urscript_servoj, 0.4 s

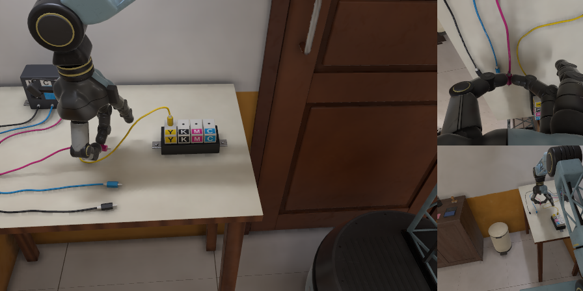R joints 4 62 3 63 -4 58 103, 907 -44 82, -6 -1 -100, -24 -97 3, 5, tips 0 -17 159, 30 98 175, 0 12 161, -30 101 174. Torso joints 529. Base. Camera 744 563 634, -10 -73 -67, -99 9 5
servoj([0.0763, 1.0784, 0.0574, 1.1035, -0.0775, 1.0160, 1.8059])
rq_move(246)
set_thumb([0.000, -0.017, 0.159])
set_index([0.030, 0.098, 0.175])
set_middle([0.000, 0.012, 0.161])
set_ring([-0.030, 0.101, 0.174])
set_torso([0.529])
set_base([0.000, 0.000, 0.0000])

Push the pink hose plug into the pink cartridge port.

servoj([0.0719, 0.8558, 0.0398, 1.4457, -0.0987, 0.6142, 1.8050])
rq_move(255)
set_thumb([0.000, 0.003, 0.145])
set_index([0.030, 0.095, 0.176])
set_middle([0.000, -0.018, 0.138])
set_ring([-0.030, 0.096, 0.176])
set_base([0.000, 0.000, 0.0001])
